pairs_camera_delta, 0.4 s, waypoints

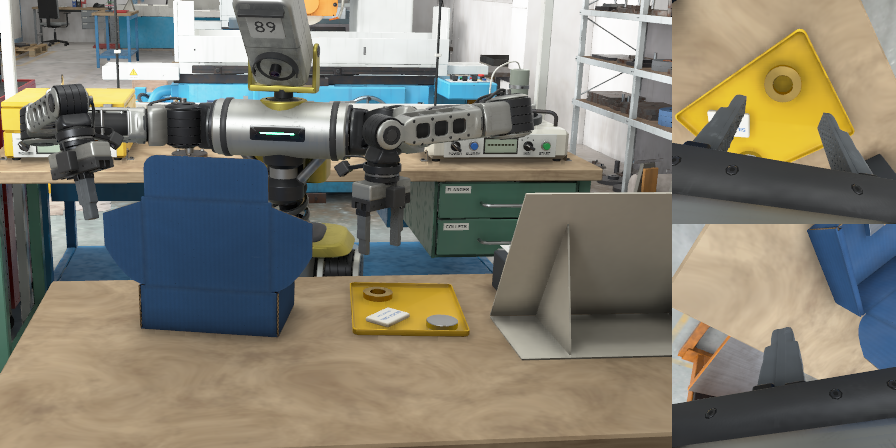R -446 -20 1660, 20 98 -3, 86 -19 -47, 0. L 82 36 1700, -2 97 26, 71 -17 69, 76. Base. Camera 1433, 2 -97 -26

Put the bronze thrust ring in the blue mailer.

R: position x=+0 y=+0 z=+0 | L: position x=-3 y=+87 z=+24 rotation rx=+0.0 ry=+0.0 rz=-0.1 | base forward=+0 left=+0 turn_left=+0.0
